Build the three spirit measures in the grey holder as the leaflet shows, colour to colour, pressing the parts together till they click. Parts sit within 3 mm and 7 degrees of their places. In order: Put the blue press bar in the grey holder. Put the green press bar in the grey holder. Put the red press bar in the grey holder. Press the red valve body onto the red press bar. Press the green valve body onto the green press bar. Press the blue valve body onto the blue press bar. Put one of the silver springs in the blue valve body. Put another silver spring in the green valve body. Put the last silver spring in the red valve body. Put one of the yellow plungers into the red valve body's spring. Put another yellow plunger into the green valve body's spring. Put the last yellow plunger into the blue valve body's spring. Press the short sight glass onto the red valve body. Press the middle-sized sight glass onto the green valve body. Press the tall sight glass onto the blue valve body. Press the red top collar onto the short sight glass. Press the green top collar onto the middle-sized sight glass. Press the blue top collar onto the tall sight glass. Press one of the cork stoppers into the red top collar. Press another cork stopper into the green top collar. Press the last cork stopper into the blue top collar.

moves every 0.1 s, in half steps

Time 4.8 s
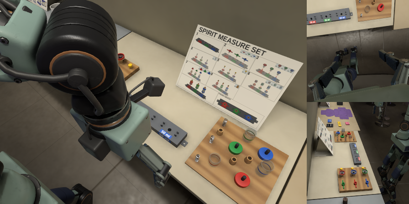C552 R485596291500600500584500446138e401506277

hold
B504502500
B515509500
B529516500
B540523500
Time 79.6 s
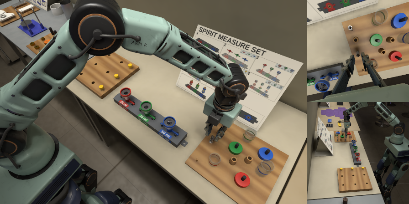C552 R548664343500600500576500434026e476545334

R500516500
hold
R500502500
R500500500500500500474
hold
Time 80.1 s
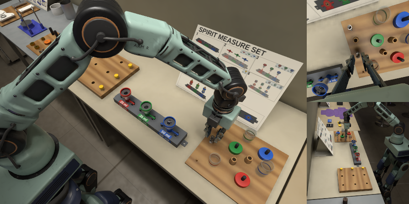C552 R548667343500600500576500434025e477546335

hold
hold
hold
hold
hold
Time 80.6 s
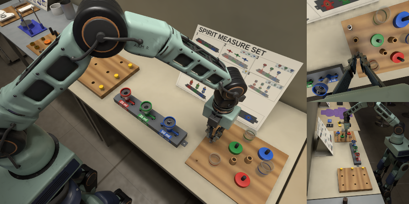C552 R548667343500600500576500434013e477546335

hold
R500490500
R500482500
R500474500
R499468503
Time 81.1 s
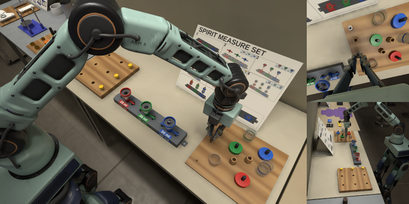C552 R548663343500600500576500434013e476544334

R488458515
R474450529
R454446547
R436446559
R425452561
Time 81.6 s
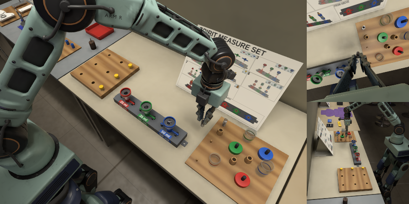C552 R537649354501600500576499435013e465534337

R420458560
R415468556
R410474552
R405478548
R403482542
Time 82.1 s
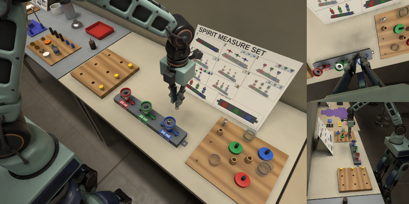C552 R512641368501600500576499435013e447521340

R401490539
R401498535
R402506526
R411512518501500502500
R437516510
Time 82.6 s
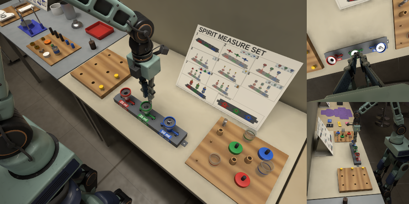C552 R487642375501600500576499435013e432514338

R464516504
hold
R497504499
hold
hold
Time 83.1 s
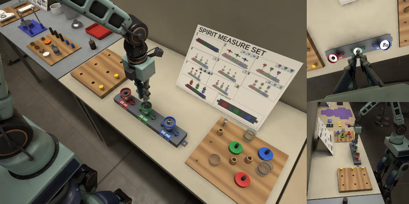C552 R484644375500600500576500435013e431514338

R502510499
R502522499
R500530500
R500532500
R500532500
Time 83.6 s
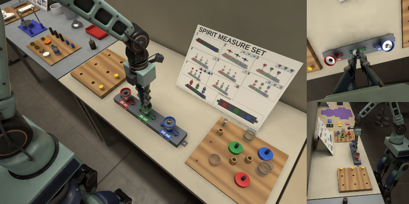C552 R484651375500600500576500434013e434516341

R500530500
R500524500
R500516500
hold
hold
hold
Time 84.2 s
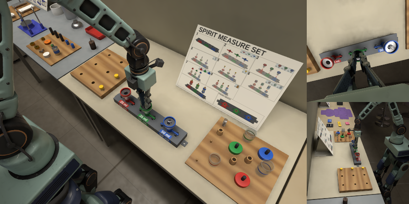C552 R484655375500600500576500435013e437518343

hold
R500502500500500500510
R500502500500500500508
hold
hold
hold
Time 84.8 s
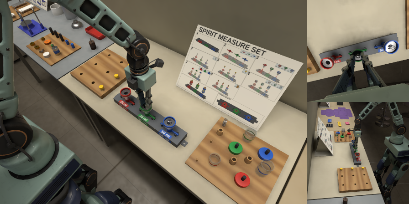C552 R484655375500600500576500435023e437518343

hold
hold
hold
R500494500
R500488500
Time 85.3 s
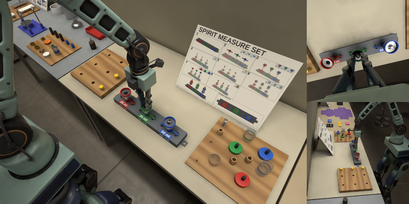C552 R484655375500600500576500435021e437518343

R500484500
R502480499500500500505
R517476496
R536474493
R564480489
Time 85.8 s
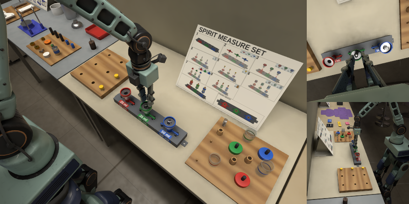C552 R488649374500600500576500435026e436516340

R587486486
R599494483
R600500482
R600504481
R602508480
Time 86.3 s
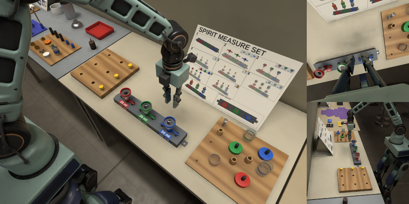C552 R514647370499600500576500435026e450524342

R600510481
R599512483
R600514481
R599518483
R599520483
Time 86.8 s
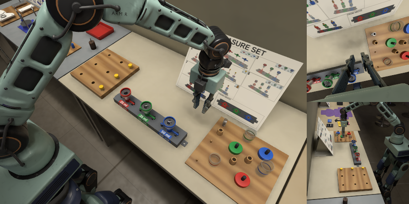C552 R538651365499600500576501434026e468539342

R599522483
R589524486
R579526489
R555524492
R531518496
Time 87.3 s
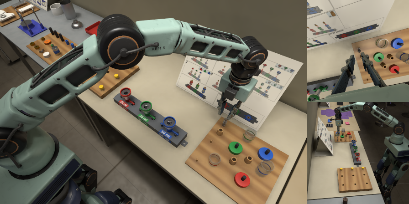C552 R563658361499600500575501434026e483560340

R513508498
R504502499499500498500
hold
hold
R501510502
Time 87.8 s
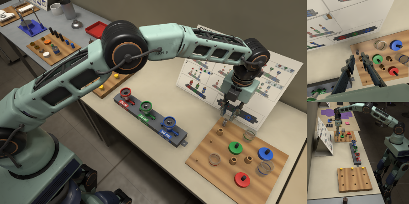C552 R565659361500600500575500434026e484562340

R499524503
R499532503
R501532502
R500526500
R500518500
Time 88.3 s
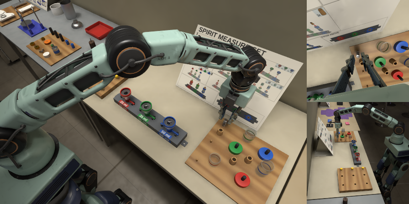C552 R565666361500600500575500434026e485566341

hold
R500502500
R500500500500500500474
hold
hold
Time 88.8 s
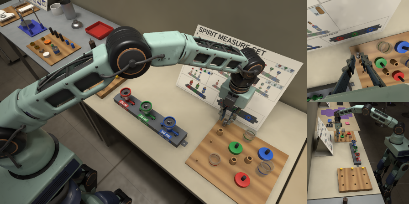C552 R565667362500600500575500434017e485566341

hold
hold
hold
hold
hold
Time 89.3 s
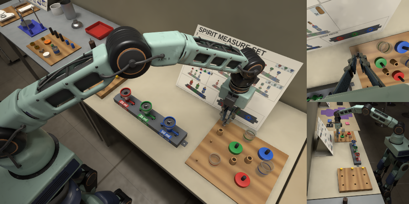C552 R565667362500600500575500434013e485566341

R500490500
R500482500
R500474500
R498468501
R482462505
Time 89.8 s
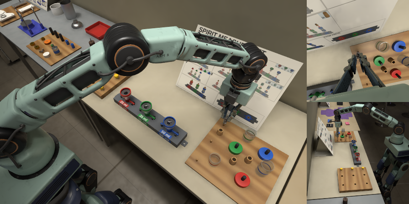C552 R565663362500600500575500434013e484563340

R460458512
R435456521
R416456529
R406460531e429416520
R401464532
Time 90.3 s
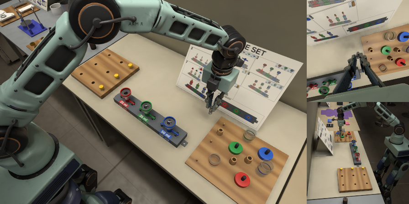C552 R547650368501600500576499435013e470542344

R402470533
R402474533
R401478535
R402480534
R401484535
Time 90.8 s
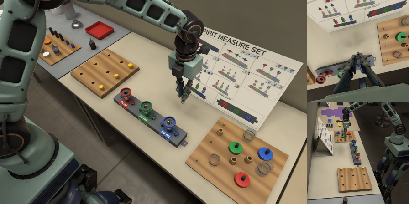C552 R520643376501600500576499435013e451526345

R399486533
R398488534501500502500
R401490535
R401494535
R396498535
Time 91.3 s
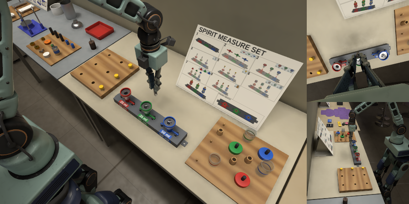C552 R495640384501600500576500435013e435517344

R398502534
R399504533
R407508533
R414512530
R441516520
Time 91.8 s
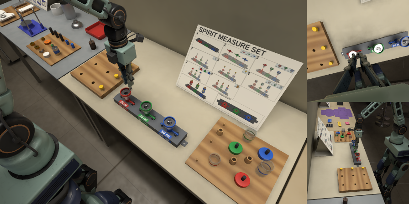C552 R465642394501600500576499435013e424513343

R464514512
R486508504
R497502502
hold
R500500500
R500502500
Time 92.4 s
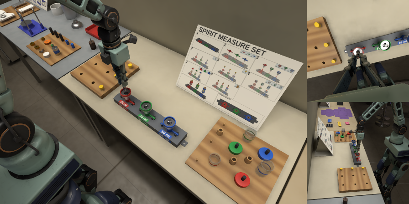C552 R461644395500600500576500435013e423514344

R500512500
R499522498
R500530500
R500532500
R500534500
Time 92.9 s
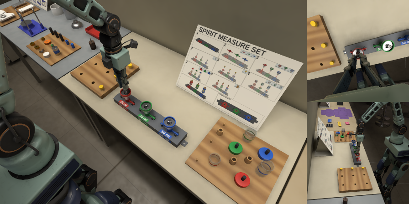C552 R461650395500600500576500435013e425516347

R502530499
R502522499
R500514500
R500506500
hold
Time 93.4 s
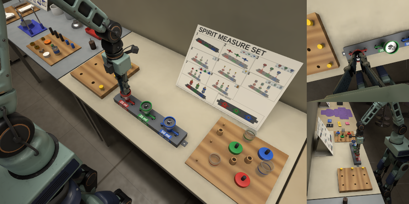C552 R461655395500600500576500435013e427517350

hold
R500504500500500500510
R500504500500500500508
hold
hold
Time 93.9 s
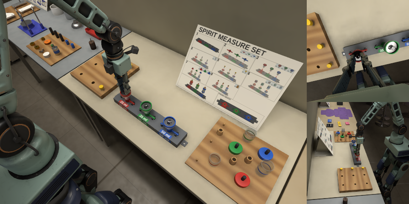C552 R461655395500600500576500435020e427517350

hold
hold
R500494500
R500488500
R500484500
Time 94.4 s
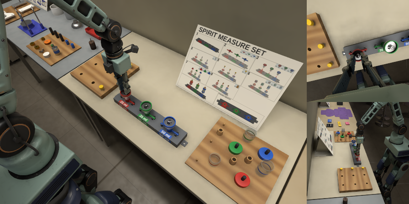C552 R461654395500600500576500435021e427517350

R497480502500500500515
R483472507
R466470513
R437484528
R415502542
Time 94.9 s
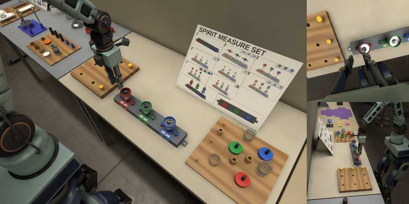C552 R450648399500600500576500435036e421514346

R406518553
R408532553500500500500
R420542553
R432544550
R452538536
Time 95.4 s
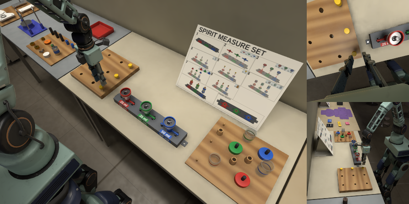C552 R428658413500600499576499435036e414519358

R474528519
R493514507
hold
hold
hold
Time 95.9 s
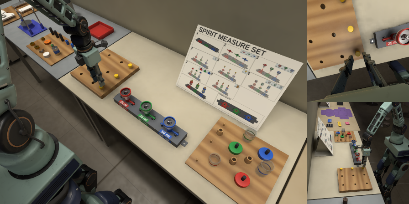C552 R427661415500600500576500435036e413522362

hold
R498512501
R498526501
R500534500
R502534499
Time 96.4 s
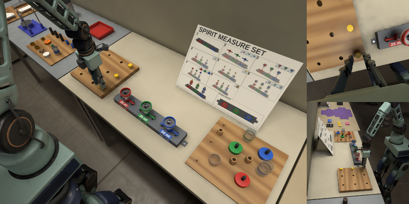C552 R426666415500600500576500435036e414524365

R500528500
R500516500
R500508500
hold
hold
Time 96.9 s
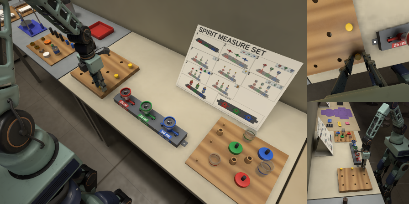C552 R426670415500600500576500435036e415526368

R500498500500500500464
hold
R500500500
hold
hold
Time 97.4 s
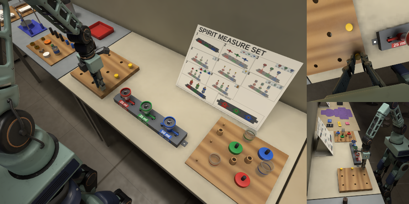C552 R426669415500600500576500435020e415526368

hold
hold
hold
R500488500
R500472500
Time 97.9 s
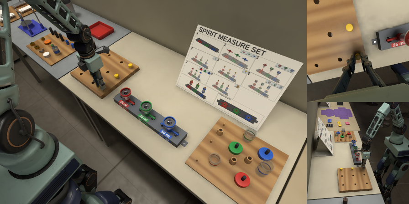C552 R426668415500600500576500435020e415525367

R500460500
R502454499
R512444492
R523436485
R539434476
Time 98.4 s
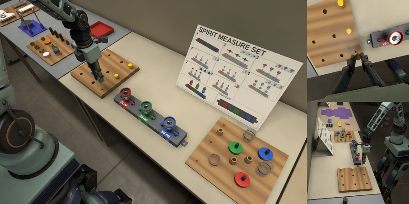C552 R430653413500600500576500435020e414518357

R554438469
R564444463
R569454459
R574466456
R576478455
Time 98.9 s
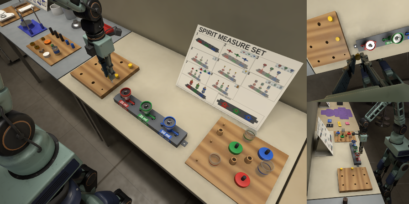C552 R449640402500600500576500435020e417512344

R572494457
R562508464
R542516477
R521516488
R507510496
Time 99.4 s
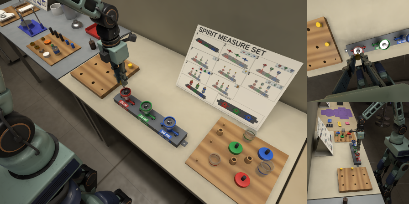C552 R460642395500600500576500435020e422513342

hold
hold
R503504501
R503510501
R503522501
R501532502
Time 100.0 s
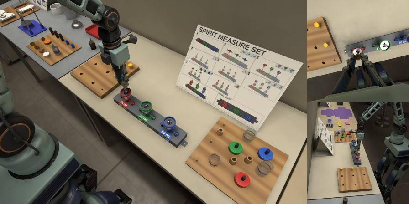C552 R461645395500600500576500435020e423514344

R500538500
R500536500
R500526500
R500516500
R500508500
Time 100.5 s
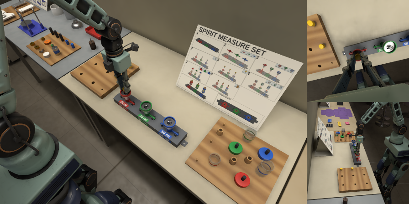C552 R461653395500600500576500435020e426517349

hold
hold
hold
hold
R500500500500500500513
hold
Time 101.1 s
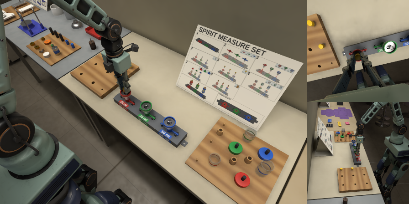C552 R461653395500600500576500435022e426517349

hold
hold
hold
hold
R500492500
R500484500
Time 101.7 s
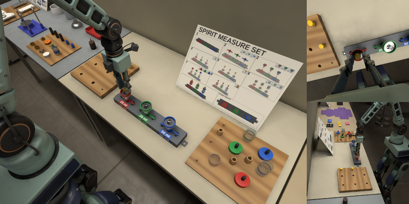C552 R461652395500600500576500435033e426516349

R500478500
R498474501500500500503
R492468513
R485462529
R475472557
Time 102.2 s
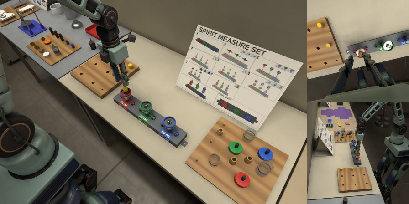C552 R459644400500600500576500434036e423514345

R465486581
R459508590
R459524590e489532563
R461538583
R464548579
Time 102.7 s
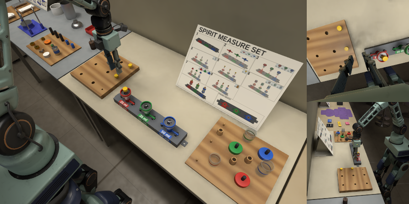C552 R448649423500600499576499435036e420521360

R469556569
R475556557
R484544537
R492528517
R497512507
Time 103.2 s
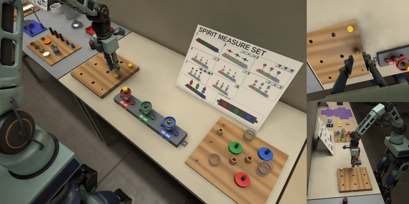C552 R443660433500600499576499434036e420531372

R498504501
hold
hold
hold
hold
R500512500
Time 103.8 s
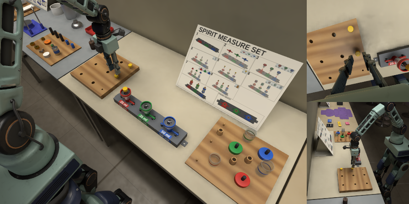C552 R443660434500600500576500434036e420531372

R501526502
R501538502
R500538500
R500528500
R500516500
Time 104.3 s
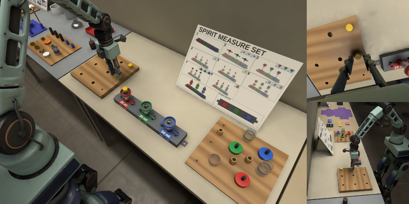C552 R443668434500600500576500434036e421536376

hold
R502502499
hold
R500500500500500500464
hold
